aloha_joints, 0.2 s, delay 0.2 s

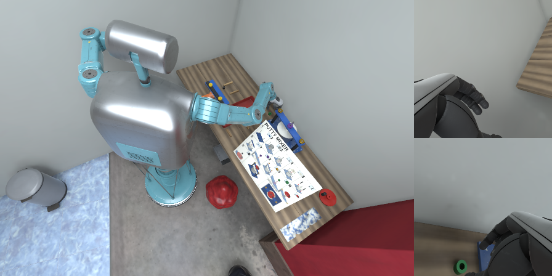R joints 38 45 -22 53 11 -76 81, 472 -633 65, -1 -2 -100, 6 -100 2, 27, tips 15 17 124, 15 76 126, 6 43 74. L joints 88 36 -86 129 50 -105 103, 423 132 277, 3 1 -100, -96 -29 -3, 46, tips 16 -16 125, 22 -77 125, 4 -77 125. Torso joints 421. Base. Camera -416 -295 1107, 46 4 -88, 23 -97 8
[1.542, 0.629, -1.496, 2.258, 0.878, -1.831, 1.806, 0.48, 0.016, -0.016, 0.125, 0.022, -0.077, 0.125, 0.004, -0.077, 0.125, 0.660, 0.786, -0.392, 0.930, 0.196, -1.327, 1.416, 0.28, 0.015, 0.017, 0.124, 0.015, 0.076, 0.126, 0.006, 0.043, 0.074, 0.421, 0.000, 0.000, 0.000]

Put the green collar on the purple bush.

[1.542, 0.630, -1.495, 2.258, 0.878, -1.831, 1.806, 0.48, 0.015, -0.016, 0.125, 0.022, -0.077, 0.125, 0.004, -0.078, 0.125, 0.685, 0.713, -0.416, 0.743, 0.139, -1.173, 1.446, 0.10, 0.016, 0.034, 0.122, 0.017, 0.059, 0.123, 0.006, 0.043, 0.072, 0.421, 0.000, 0.000, 0.000]
